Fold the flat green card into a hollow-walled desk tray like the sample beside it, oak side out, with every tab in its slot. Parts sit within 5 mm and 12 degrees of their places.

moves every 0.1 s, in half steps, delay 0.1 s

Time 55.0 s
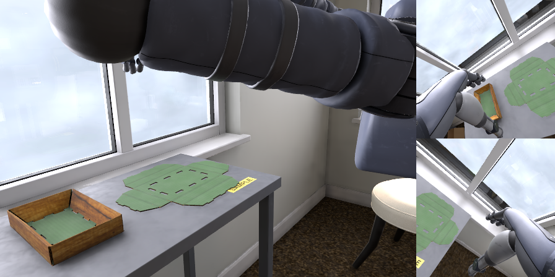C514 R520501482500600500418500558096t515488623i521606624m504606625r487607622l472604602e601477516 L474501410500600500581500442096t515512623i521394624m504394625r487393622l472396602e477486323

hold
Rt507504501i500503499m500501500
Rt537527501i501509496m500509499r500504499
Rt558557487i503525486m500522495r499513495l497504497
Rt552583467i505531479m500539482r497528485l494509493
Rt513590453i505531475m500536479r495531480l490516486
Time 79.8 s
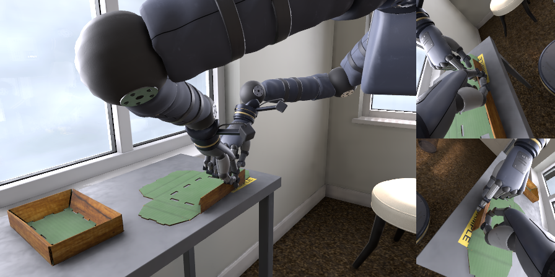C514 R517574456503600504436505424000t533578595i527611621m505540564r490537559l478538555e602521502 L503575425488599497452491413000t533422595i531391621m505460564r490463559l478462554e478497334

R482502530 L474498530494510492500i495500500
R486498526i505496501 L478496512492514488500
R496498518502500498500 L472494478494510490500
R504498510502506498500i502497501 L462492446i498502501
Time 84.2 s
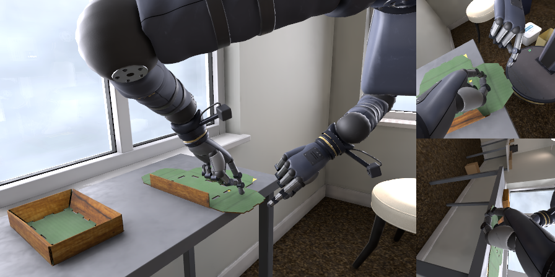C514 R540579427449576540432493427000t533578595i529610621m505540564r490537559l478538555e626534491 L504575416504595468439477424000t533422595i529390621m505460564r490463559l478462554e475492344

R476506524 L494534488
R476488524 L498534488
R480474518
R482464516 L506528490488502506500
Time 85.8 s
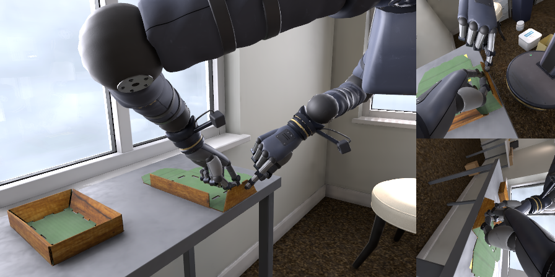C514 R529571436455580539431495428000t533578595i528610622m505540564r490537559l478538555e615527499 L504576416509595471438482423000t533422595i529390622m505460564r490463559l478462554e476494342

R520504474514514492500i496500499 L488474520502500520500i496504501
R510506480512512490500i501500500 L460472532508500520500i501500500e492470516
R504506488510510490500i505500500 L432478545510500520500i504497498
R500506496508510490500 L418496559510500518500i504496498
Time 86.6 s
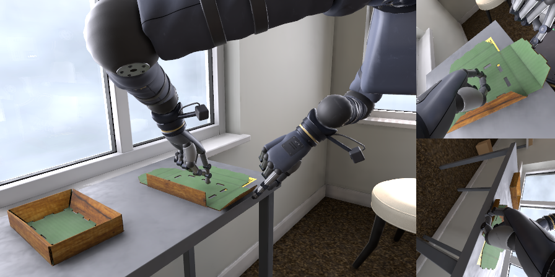C514 R534573431471578556421514440000t533578595i529610621m505540564r490537559l478538555e609537486 L483573433487597479443476421000t533422595i528391621m505460564r490463559l478462554e474491352

L486542490
L492544486
L496542490i496503501
Li496505502e500500516
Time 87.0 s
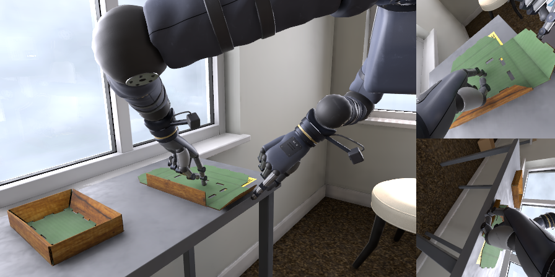C514 R534573431473577558420516442000t533578595i529610621m505540564r490537559l478538555e607538485 L480575433489598484443481420000t533422595i532386620m505460564r490463559l478462554e475494352

Li495506502
Li495505502
Li494505502
Li493508504
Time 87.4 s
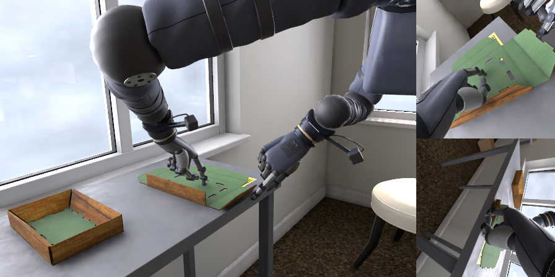C514 R534573431473577558420516442000t533578595i529610621m505540564r490537559l478538555e607538485 L480576434490599486442483420000t533422595i532387619m505460564r490463559l478462554e475494351

R494502506 Li493509504
R494504508 Li492509504
Li492507503
hold
Li492507504
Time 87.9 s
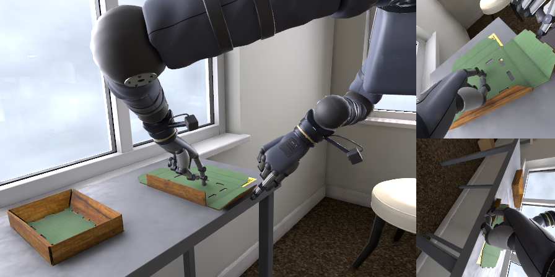C514 R533573431473577558420516442000t533578595i529610621m505540564r490537559l478538555e607538486 L481575434490599486441483421000t533422595i531388620m505460564r490463559l478462554e475494351

Li492508504
R490502508 Li492510504
R476502524498498500500 Li492507503
R464500536498496498500e486478526 L496536494i492508503
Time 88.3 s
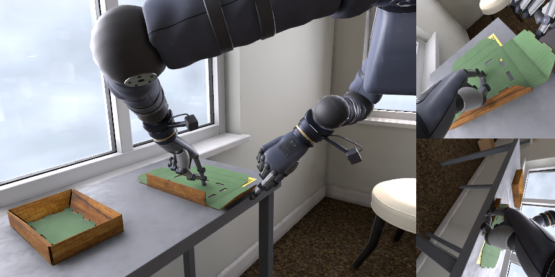C514 R532573432473577558420516442000t533578595i529610621m505540564r490537559l478538555e607538486 L481575433490599486441483421000t533422595i530388621m505460564r490463559l478462554e475494351

R468494534 L496536492
R474486524496500496500 L498536490
R478478522494500494500 L502536488
R474474524492502494500 L504536488i494509503
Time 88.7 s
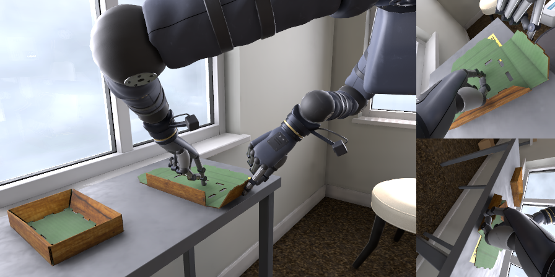C514 R527571437474579556422517440000t533578595i533609621m505540564r490537559l478538555e604534490 L481575433490599486442483421000t533422595i527387621m505460564r490463559l478462554e475494351

R470476528492504494500i496500500
R468480530492504494500i494500500 Li496509503
R466486530490504492500i493500500 L498536490486500510500i497511503
R470492528492504492500i492500501 Li499512503
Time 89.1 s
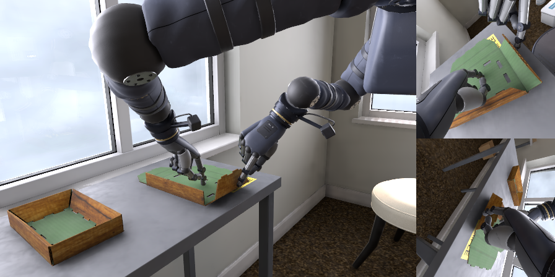C514 R523566440478583550424517438000t533578595i535609621m505540564r490537559l478538555e601530493 L482575433490599486442483420000t533422595i523387620m505460564r490463559l478462554e475494350

R478500522i491500501 Li500513504
R488506514500504498500i492500501 Li501514504
Ri492500500 Li501514504
Li501514504
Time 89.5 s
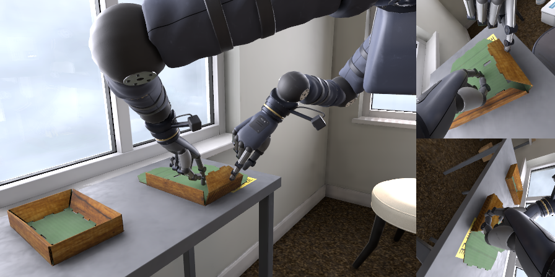C514 R521565442480586547424517437000t533578595i528610622m505540564r490537559l478538555e599528495 L482575433489599487442483420000t533422595i524387620m505460564r490463559l478462554e475494350

R494506506i496500500 Li502514505
Ri497499500 Li502514505
Li502515505
Li502516505
R490506510498504496500i500499500 Li503516505
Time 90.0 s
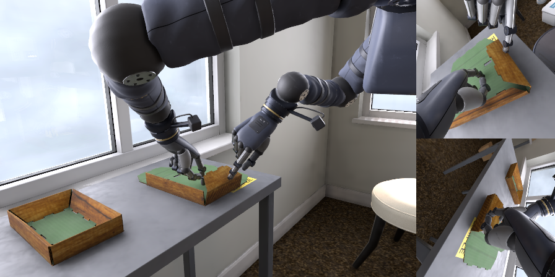C514 R521565442480586548424517438000t533578595i524610621m505540564r490537559l478538555e599528495 L481575433489599487443483420000t533422595i525387620m505460564r490463559l478462554e475493350

R482506520492504494500i501499501 Li503517505
R476502528486500494500i502499501 L500536486
R474496530482496496500i500499501 L498536486i503518505
R474496530480496496500i501498500 L496536488i504518506
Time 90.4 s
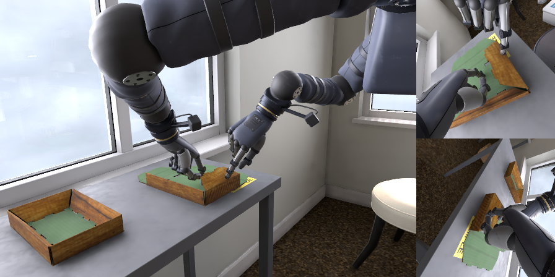C514 R518565445482589543424515437000t533578595i526611621m505540564r490537559l478538555e599526497 L481575434489599487443483419000t533422595i527388620m505460564r490463559l478462554e475493350

R474500528478496496500 L494536490
R478508526476498494500i501498500 Li502519506
R482514520474498494500i501499501 L498538486i500518505
R486520518476498492500i500498501 L500534488i499517505
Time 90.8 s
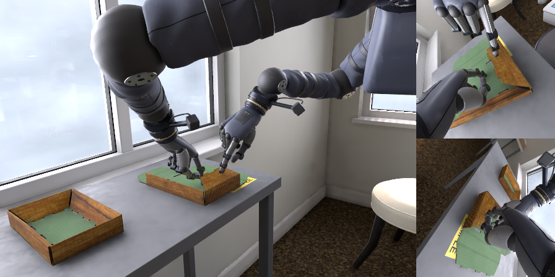C514 R514564449484595527427507432000t533578595i528610621m505540564r490537559l478538555e601522501 L480575435490599487443483419000t533422595i531389621m505460564r490463559l478462554e475494351

R490524512478498490500i500499501 L502526490
R492520508482500492500 L502506494
R494514506490500494500 L504480498i498515504
R496508502496500496500 L494460494492500506500i498515503
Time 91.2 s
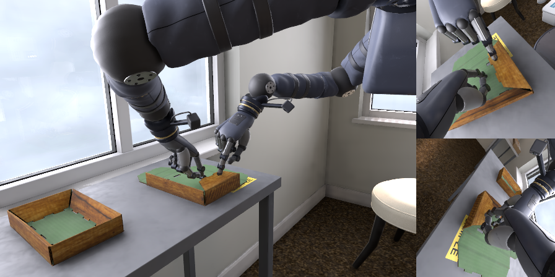C514 R512568451489599511428499430000t533578595i529609622m505540564r490537559l478538555e602521503 L481575435489598485443481420000t533422595i531392623m505460564r490463559l478462554e475493352

R500506500i499499500 L484450486498498502500i499497499
R502504498500500498500 L492456468504498500500i500487496
L512468454508500500500i500485496
L538480442510500500500e501482426
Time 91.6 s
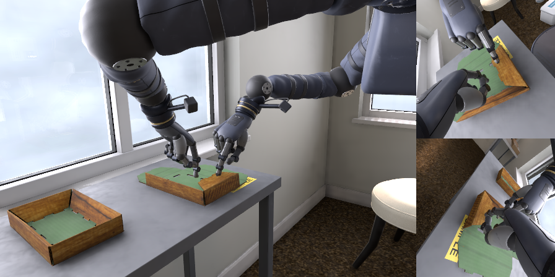C514 R512569451490599508428498430000t533578595i529610621m505540564r490537559l478538555e602521503 L479566432488598483444479420000t533422595i529400624m505460564r490463559l478462554e474488347

L562490436512500502500e507486416
L576506439514502502500e513498422
R502506500502502498500i499500500 L578522449514502502500e514508438
R502506500500502496500 L556542474512500500500
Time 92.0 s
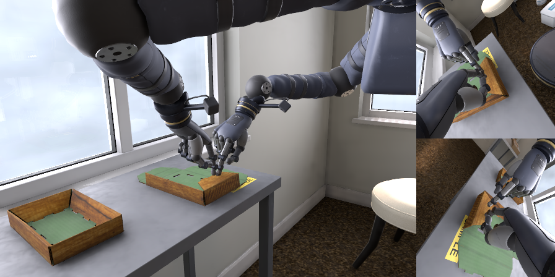C514 R512568451490599508428499430000t533578595i529609621m505540564r490537559l478538555e602521503 L491563419486599493444486419000t533422595i529391622m505460564r490463559l478462554e475486331

L526558500508500498500
R500510500500500494500 L506552514
R500516498500500490500i501499501 L498532516
R502520496500500486500 L494514512
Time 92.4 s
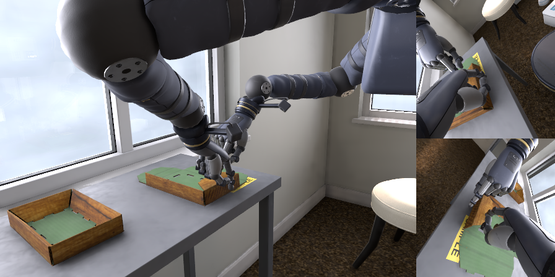C514 R512569451492599507428499431000t533578595i528610621m505540564r490537559l478538555e602521502 L498573418486599499443491418000t533422595i529391622m505460564r490463559l478462554e477491329

R502522494498500486500 L494504508
R504524494500500488500 L492500506500500498500
R506526494500500490500
R508522492500498492500i502499500 L496500504
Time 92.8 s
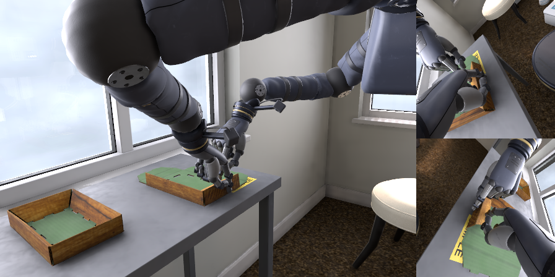C514 R512572451500600505428504431000t533578595i528611621m505540564r490537559l478538555e599521501 L497575420487599498443491418000t533422595i529391622m505460564r490463559l478462554e477492331

R512518488500498492500 L494498504
R512512490 L494498504
Ri502496501 Li498499499
Li497499499
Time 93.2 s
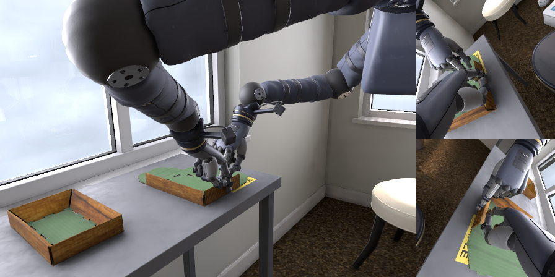C514 R514575449504600504428505431000t533578595i527612620m505540564r490537559l478538555e599522501 L497575420487599498443491418000t533422595i531391622m505460564r490463559l478462554e476492331

Ri504495502
R506506494i504494502 L498500502i496499500
R520506482 L514498490i495500500
R542506462i505494502 L534498474500498498500i495500501
R550506456i505494502e520506500 L542500466498498496500i495500500
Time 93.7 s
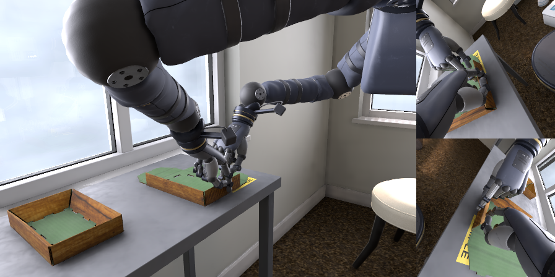C514 R514575449504600504427505432000t533578595i527611621m505540564r490537559l478538555e599522500 L498575419487599498443491419000t533422595i530390621m505460564r490463559l478462554e477492331

R540504464 L536498468498498496500
R522502484i506495502 L520500474494498494500i495499500
R508500500 L506500478492496488500
R508500512i504496501 L482494462494496490500
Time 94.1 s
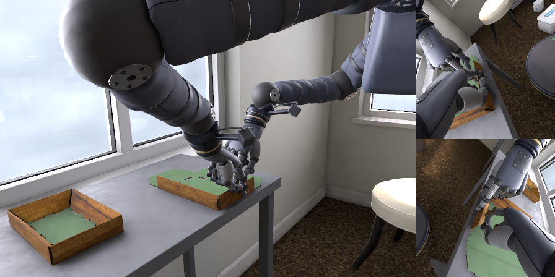C514 R522574443504600504427506432000t533578595i529609622m505540564r490537559l478538555e603523501 L506575413490599496442491419000t533422595i528390621m505460564r490463559l478462554e478492326

R516500520 L458490440e510470444
R516500510504498498500i501498500 L445490432i499501501
R510500494i499501500 L442492444i502501500
R494500474502498498500i498503499 L438496462i502500500
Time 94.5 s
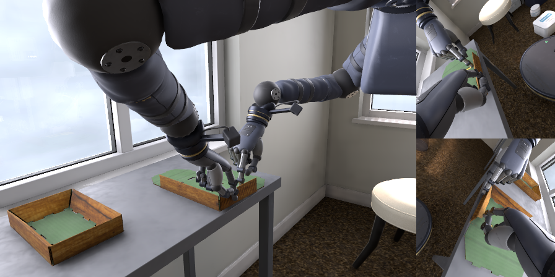C514 R524574446505600505428507431000t533578595i533606623m505540564r490537559l478538555e605522502 L499573402495600493443491418000t533422595i525389621m505460564r490463559l478462554e480487317

R478502460i499503499 L432500479i502501500
R462500452i498503499 L424500493i502500500
R454500452i498502499 L418500501
R444500458 L416500513
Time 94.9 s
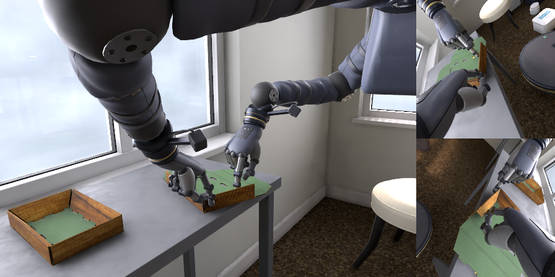C514 R520575438506600506429509430000t533578595i531609622m505540564r490537559l478538555e599525498 L484573396495600493443492418000t533422595i528390622m505460564r490463559l478462554e482486312

R438500466 L416500527498500500500e482508548
R434498477 L422500541e480506558
R432500489 L428500551
R436500502 L440500558
